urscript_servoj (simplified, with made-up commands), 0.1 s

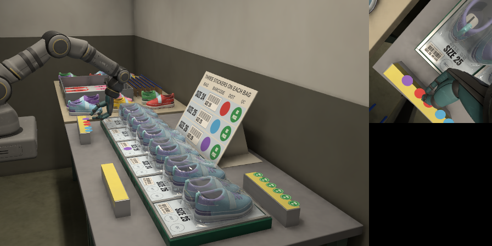R joints -14 51 9 73 4 82 22, 409 183 47, -90 4 -43, 43 -3 -90, 0, tips 13 30 104, 14 49 105, 5 36 62. Torso joints 538. Base. Camera 221 -1393 505, 35 89 -30, 93 -36 1
servoj([-0.2397, 0.8936, 0.1493, 1.2716, 0.0638, 1.4334, 0.3827])
rq_move(255)
set_thumb([0.013, 0.030, 0.104])
set_index([0.014, 0.049, 0.105])
set_middle([0.005, 0.036, 0.062])
set_torso([0.538])
set_base([0.000, 0.000, 0.0000])

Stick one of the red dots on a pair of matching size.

servoj([-0.2374, 0.9014, 0.1509, 1.2704, 0.0663, 1.4271, 0.3782])
set_index([0.013, 0.049, 0.105])
